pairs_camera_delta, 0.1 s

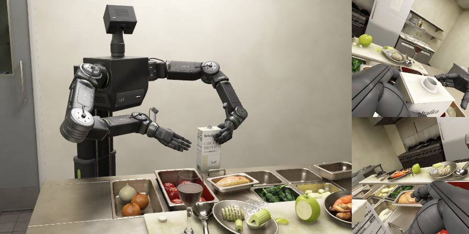R 29 96 1475, 79 38 48, 44 19 -88, 81, tips 13 -11 103, 18 89 104, 3 90 105, -10 90 102, -24 88 86. L 157 77 1554, -89 41 -19, -30 -21 93, 55, tips 14 -8 105, 18 -76 107, 4 -74 106, -10 -74 103, -22 -74 92. Camera 572, 2 -98 -22

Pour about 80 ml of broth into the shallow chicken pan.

R: position x=+6 y=-11 z=+30 rotation rx=+3.0 ry=+1.8 rz=-4.2 grip=-1 thumb thumb_x=+0 thumb_y=+0 thumb_z=+0 index index_x=+0 index_y=+0 index_z=+0 middle middle_x=+0 middle_y=+0 middle_z=+0 little little_x=+0 little_y=+0 little_z=+0 | L: position x=+0 y=+2 z=+1 grip=-15 thumb thumb_x=-3 thumb_y=-37 thumb_z=-9 index index_x=+0 index_y=+9 index_z=+1 middle middle_x=+0 middle_y=+12 middle_z=-2 ring ring_x=+0 ring_y=+5 ring_z=+0 little little_x=+0 little_y=+2 little_z=+1
